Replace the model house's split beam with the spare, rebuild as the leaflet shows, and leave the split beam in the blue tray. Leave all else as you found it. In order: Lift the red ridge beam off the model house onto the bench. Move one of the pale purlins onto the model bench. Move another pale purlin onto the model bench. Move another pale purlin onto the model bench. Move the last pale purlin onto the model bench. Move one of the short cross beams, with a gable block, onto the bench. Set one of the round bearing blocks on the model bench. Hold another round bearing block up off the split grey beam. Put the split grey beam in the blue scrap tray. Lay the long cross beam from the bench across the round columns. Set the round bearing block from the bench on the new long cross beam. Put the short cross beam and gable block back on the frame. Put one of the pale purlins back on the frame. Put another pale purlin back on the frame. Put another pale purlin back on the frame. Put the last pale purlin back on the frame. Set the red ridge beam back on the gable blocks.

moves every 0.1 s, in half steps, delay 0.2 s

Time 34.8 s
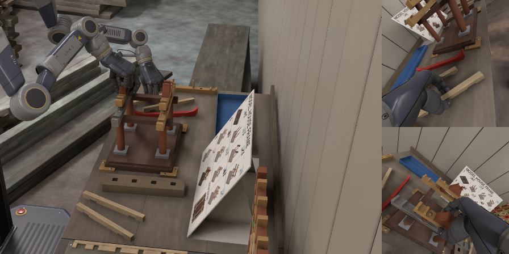C532 R451701632500600500599500489022t515528624i524565625m506566625r490541566l479539560e393678569 L465752714499600500446500584015t514469624i523439625m506439625r490457555l478459551e380687726

Rt501505498i500498499m500498499r500500499l500500499 Li500490500r500502506l500501504
Rt501512497i499495499m500496498r500500497l500500498 Lt501506500r500501504l501501504
Rt502516495i499493498m500494497l500500497 Lr500502507l501501506
Rt501514496r500500497 Lr500501505
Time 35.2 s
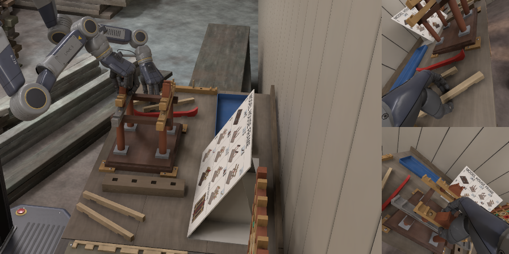C532 R451701632500600500599500489018t515530623i524564625m506564624r490541565l479539558e393678569 L465752714499600500446500584037t515479624i523427625m506427625r490459561l478460555e380687726

Rt501514496i499492498m500493498r500500497l501501497 Lr500501504l500500504
R496494499r500500497 L499492499r500500502
R496478499r500500497l501501498 L499476499
R500462494r500500497l500500498 L497454497
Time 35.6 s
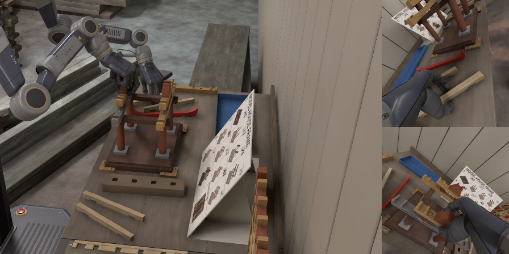C532 R451700632500600500599500489017t515531623i524563625m506563625r490540561l479540555e393678569 L465751714499600500446500584038t515480624i523427625m506427625r490460566l478461559e379687726

R502452486500502500500 L495428493
R506456467500504500500r500501497l500500498 L494408486e491496510
R511474437500506500500 L491396481500498500500e494496513
R519492411500508500500 L490392475500496500500e499494513
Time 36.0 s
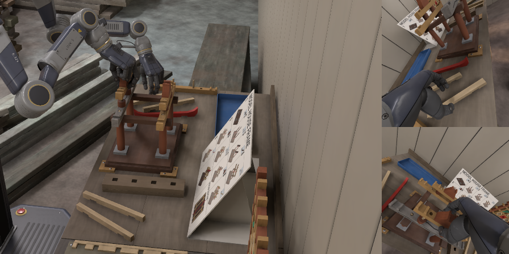C532 R452691629500600500599500488017t515531624i524563625m506563625r490541558l479540553e396676568 L464737713500600500446500584038t515480624i523427625m506427625r490460566l478461560e377687727

R521502400500510500500r500501499l500501499 L489392471
R524504397500510500500e458504457 L489396468500498500500
R524504397500512500500e461502459 L488402457500498500500
R524504397499512499500r499501499l500501499e464500465 L486410444500496500500
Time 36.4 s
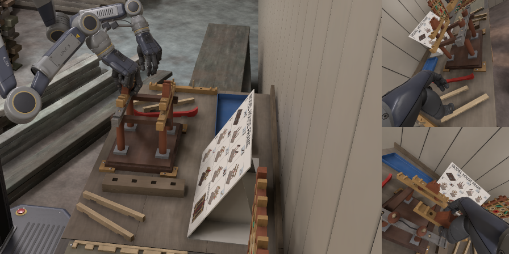C532 R457691608500600500598500481017t515531624i524563625m506563625r490542557l479541551e388677558 L462713707500600500444500583038t515480624i523427625m506427625r490460566l478461560e378685729

R524504397499512499500e466500469 L484422429
R524502397500512500500e470496473 L482438413499498501500
R525502398500512500500e476494476 L481458402499496501500
R525506398499512499500e481494477 L481474396
